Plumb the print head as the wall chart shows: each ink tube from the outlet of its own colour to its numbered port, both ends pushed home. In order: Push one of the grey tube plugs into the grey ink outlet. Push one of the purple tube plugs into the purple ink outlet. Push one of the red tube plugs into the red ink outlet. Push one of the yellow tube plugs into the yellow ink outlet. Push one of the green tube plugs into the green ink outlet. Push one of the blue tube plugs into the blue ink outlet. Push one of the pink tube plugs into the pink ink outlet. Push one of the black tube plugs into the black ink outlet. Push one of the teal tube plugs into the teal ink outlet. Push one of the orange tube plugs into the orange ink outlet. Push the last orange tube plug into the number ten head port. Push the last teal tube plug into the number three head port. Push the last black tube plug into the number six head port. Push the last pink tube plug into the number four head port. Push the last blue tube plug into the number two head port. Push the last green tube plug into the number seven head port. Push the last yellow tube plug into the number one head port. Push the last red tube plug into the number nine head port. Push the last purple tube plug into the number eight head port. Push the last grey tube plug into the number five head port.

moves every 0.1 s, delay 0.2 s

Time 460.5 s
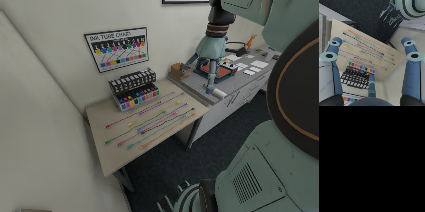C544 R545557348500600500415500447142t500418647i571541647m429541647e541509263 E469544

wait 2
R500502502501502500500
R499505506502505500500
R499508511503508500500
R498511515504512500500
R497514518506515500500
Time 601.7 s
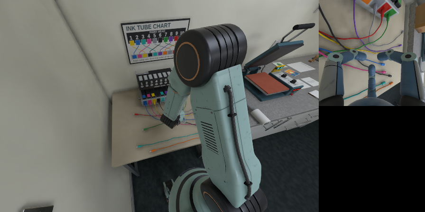C551 R542656356541570558591465479028t500478633i519511633m481511632e527528303 E486552

R528503480497519502500
R528503480497519502500
R529503479498519502500
R529504480498518502500
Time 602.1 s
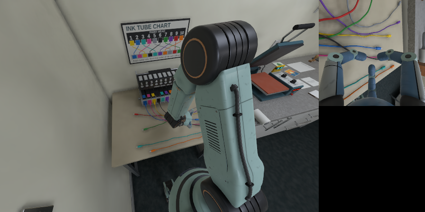C551 R555657346553574542583467455028t500478633i519511633m481511632e530526303 E486552

R529505480498518502500
R527506482498517502500
R525508483499516502500
R523511485499513502500
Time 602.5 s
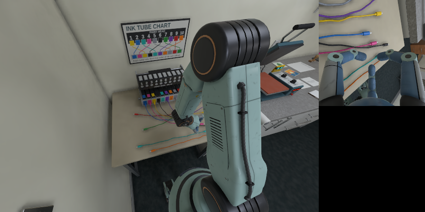C551 R568659337559577525569468435028t500478633i519511633m481511632e536526305 E486552

R521513488499510502500
R515513492500506501500
R509512496500503500500
R504508499
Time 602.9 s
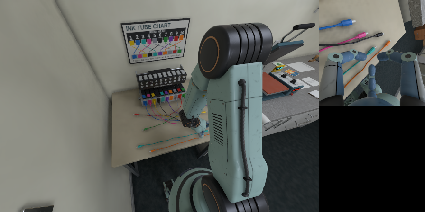C551 R577665331560579515559469425028t500478633i519511633m481511632e540530310 E486552

hold
hold
hold
R500500500
hold
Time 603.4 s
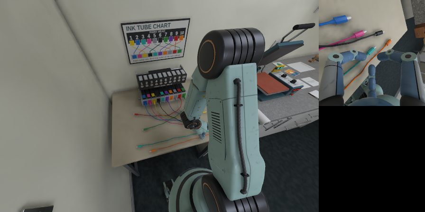C551 R578666331560579515559469425028t500478633i519511633m481511632e541532313 E486552

hold
R505504502t500502499i498499499m502499499
R510509504t500504498i495497497m505497497
R509512504t500502499i498499499m502499499
R506512502500501500500t500503499i495497498m505498498
R503511501t500499502i502501502m498501502
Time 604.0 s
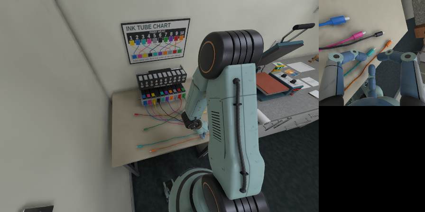C551 R580669332560579514558469425023t500480631i517509631m483509631e543535316 E486552

R501510501m498501502
R500507500t500498501
R499504500
R500504500
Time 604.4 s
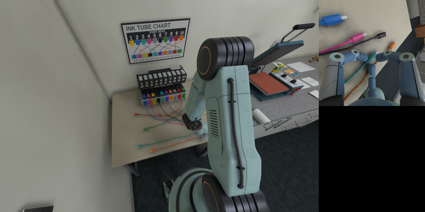C551 R582673333560579514558469424023t500480632i517510632m484510632e543538319 E486552

Rt500498501
Rm497500502
Rt500497502
Rt500503502i496498500m501497502
Rt500504501m502497501
Ri496498500m503497501
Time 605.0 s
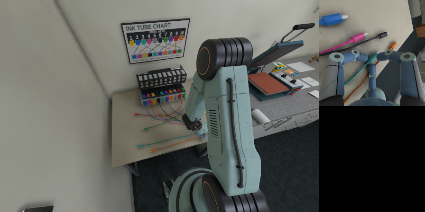C551 R581674333560579514558470424023t500481632i518510633m484510632e543538320 E486552

Rt500504500i496497500m503496500
Rt500504500i496497500m503497500
Ri496497500m503497501
Rt500504501i495498500m503497501
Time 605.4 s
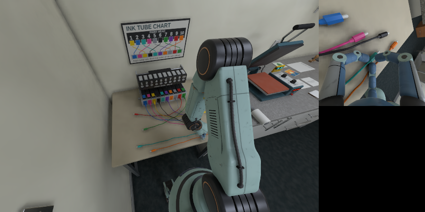C551 R581674333560579514558470424013t500486632i513507633m488508632e543538320 E486552

Rt500504501i495498500m503497501
Rt500502499i496498497m502497498
Rt500504497i493496496m505495496
hold
